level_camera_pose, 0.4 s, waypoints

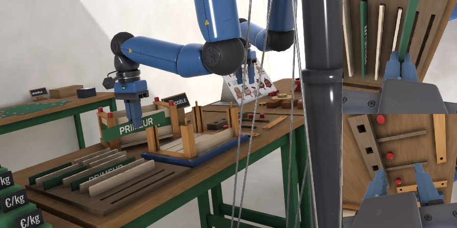R 289 215 1623, 0 100 0, 74 0 -67, 46. L -133 226 1091, 0 100 0, 73 0 -68, 7. Base. Camera 383, -2 19 98, 99 13 0
R572554656500600500574500433046 L467556523500600500573500432007 B500500500

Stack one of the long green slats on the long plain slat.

L494553547500600500573500432000
